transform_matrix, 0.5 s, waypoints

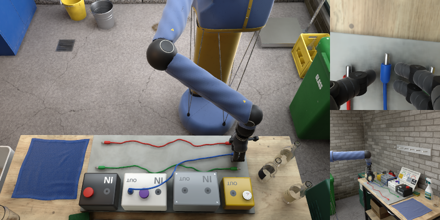R 806 -44 42, 3 2 -100, 100 0 3, 28, tips 0 -26 177, 15 24 178, -15 24 178. Base. Camera 1317 -385 1283, -53 -1 -85, 2 100 -2
matrix: 0.000 1.000 0.031 0.806 1.000 -0.001 0.021 -0.044 0.021 0.031 -0.999 0.042; gripper: 0.028; thumb: 0.000 -0.026 0.177; index: 0.015 0.024 0.178; middle: -0.015 0.024 0.178
base: 0.000 0.000 0.000

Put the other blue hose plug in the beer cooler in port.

matrix: 0.000 0.999 0.032 0.806 1.000 -0.001 0.021 -0.045 0.021 0.032 -0.999 0.037; gripper: 0.029; thumb: 0.000 -0.026 0.176; index: 0.015 0.025 0.178; middle: -0.015 0.024 0.179
